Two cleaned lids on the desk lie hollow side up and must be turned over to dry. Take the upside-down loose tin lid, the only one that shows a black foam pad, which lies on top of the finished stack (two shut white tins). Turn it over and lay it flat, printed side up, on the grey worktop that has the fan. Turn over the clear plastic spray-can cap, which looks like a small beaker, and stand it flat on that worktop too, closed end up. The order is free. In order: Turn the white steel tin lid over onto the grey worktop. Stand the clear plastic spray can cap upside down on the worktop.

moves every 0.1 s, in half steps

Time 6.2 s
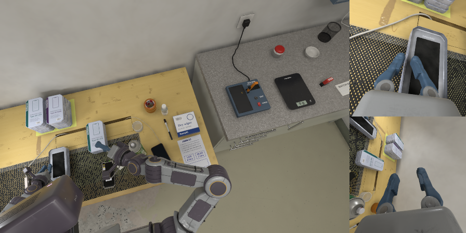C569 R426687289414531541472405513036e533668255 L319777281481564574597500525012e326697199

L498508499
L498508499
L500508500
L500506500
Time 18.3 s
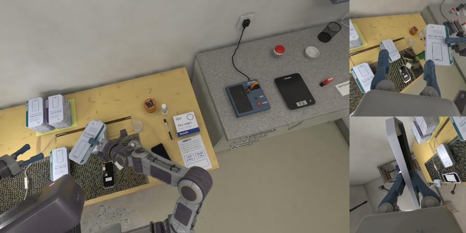C569 R415692296413532538528595486003e514652252 L365684286548556567587478456072e335666188

B502477500
B502471499
B503465499
B504459499
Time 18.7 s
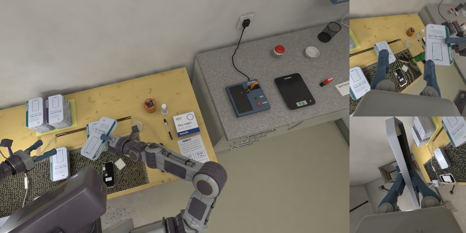C569 R427692300413532539528595485003e525652256 L378685290548556567587478456072e346666192

B504454500
B505449499
B505444499
B505440499
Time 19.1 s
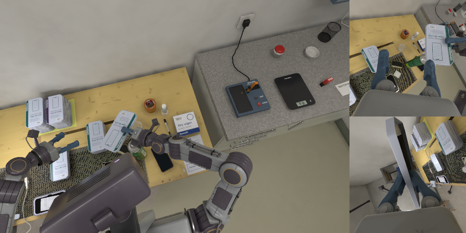C569 R448692308414532539528595485003e545652263 L399684298549556567587478455072e366666199

B506436499
B506433499
B506430499
B506428499
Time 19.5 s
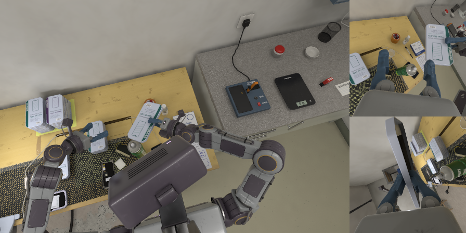C569 R476692318414532539528595485003e572652272 L427684308549556567587478455072e393666209

B507426499
B507425499
B507425499
B507425499
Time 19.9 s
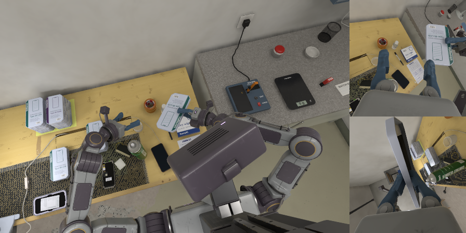C569 R507692328414532539528595485003e602652282 L457685319549556567587478455072e423666220

B507426498
B506427498
B506430499
B506432499
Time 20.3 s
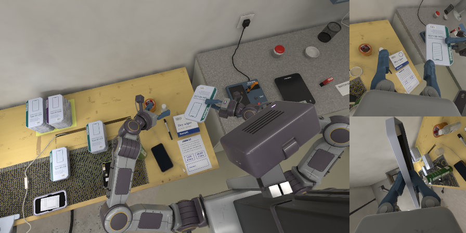C569 R536692339414532540528595485003e632652292 L487685329549556567586478454072e452666230

B506435499
B506439499
B505443499
B504448499
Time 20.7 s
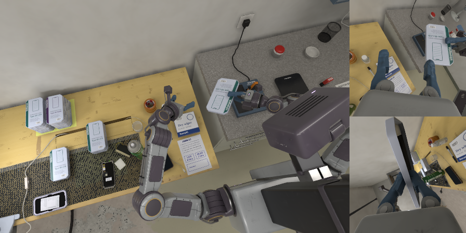C569 R561692347414532540528595485003e657652301 L511685338549556567586478454072e477666239

B504452499
B504458500
B504464500
B503470500
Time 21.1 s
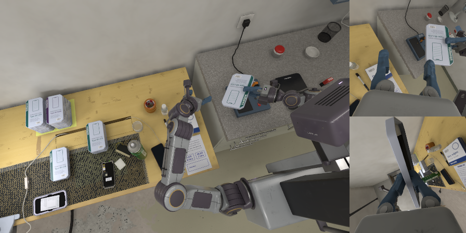C569 R577692353414532540528595485003e675652306 L528685343550556567586478454072e495666245

B502476499
B501482499
B501489500
hold
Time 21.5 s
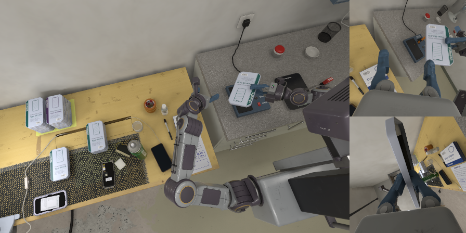C569 R584692355414532540528595485003e683652309 L534685345550556566586478454072e502666248

hold
hold
hold
hold
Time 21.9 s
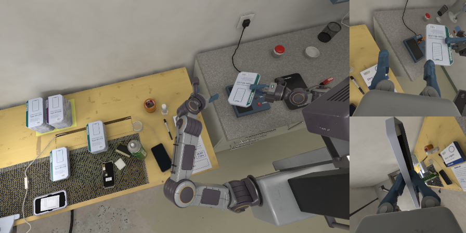C569 R583692355414532540528595485003e682652309 L534685345550556566586478454072e502666248

R521508525497510497500 L480514499499490502500
R543518549495520496500 L459530497499478504500e483526489
R568528578492530494500 L434548494499466504500e473544483
R582534595491536492500 L423558493499458507500e469556481
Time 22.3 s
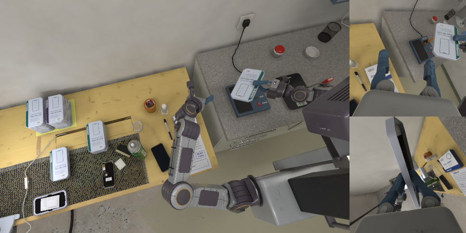C569 R590695363420535548528594479003e684653309 L527689345540557572591479465072e500669247

R592540606491540489500 L413564492498454506500e471558481
R596540612491544489500 L408568491498452509500e474560484
R599540612491544489500 L404568490496450507500e478560486
R601540613489546491500 L402568489497450510500e482554487
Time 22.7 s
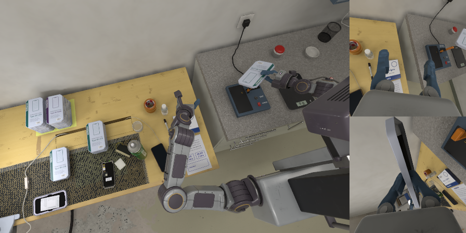C569 R605701381435542563528590468003e686655311 L513700343518559579598483490072e496679244

R601542613488546490500 L402568489497448510500
R601542613489546488500 L402570489497448510500
R601540610489546488500 L405570488498448509500
R601540610491544489500 L405568488498450509500
